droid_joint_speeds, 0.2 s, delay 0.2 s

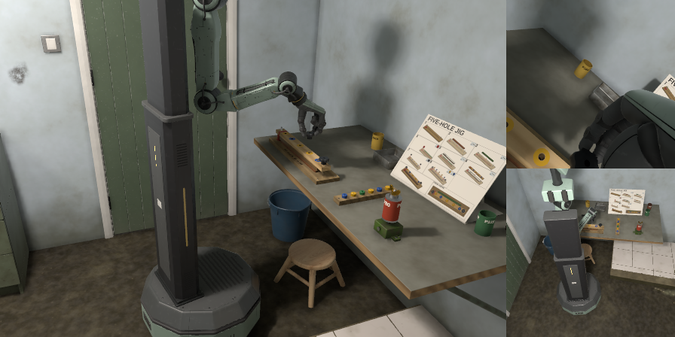R joints 46 -8 121 23 -81 -37, 426 -227 186, 3 -4 -100, 99 -11 3, 30, tips 19 28 148, 31 78 150, 7 76 149, -13 51 67. Torso joints 828. Base. Camera -721 -1588 854, 48 76 -43, 85 -53 2

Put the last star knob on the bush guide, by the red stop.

[-0.49, 0.05, 0.04, 0.16, -0.26, -0.23, 0.87, 0.000, 0.000, 0.000, 0.000, 0.000, 0.000, 0.000, 0.000, 0.000, 0.000, 0.000, 0.000, 0.000, 0.000, 0.000, 0.00]
